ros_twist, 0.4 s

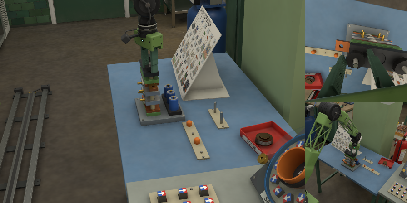R 769 -30 199, 0 0 -100, -41 91 0, 46. Base. Camera 592 -1401 793, 11 88 -46, 99 -16 -5

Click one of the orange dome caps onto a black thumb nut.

twist: {linear: {x: 0.004, y: -0.002, z: 0.121}, angular: {x: 0.00, y: 0.00, z: 0.00}}
gripper: {position: 0.046}
cmd_vel: {linear: {x: 0.000, y: 0.000}, angular: {z: 0.000}}
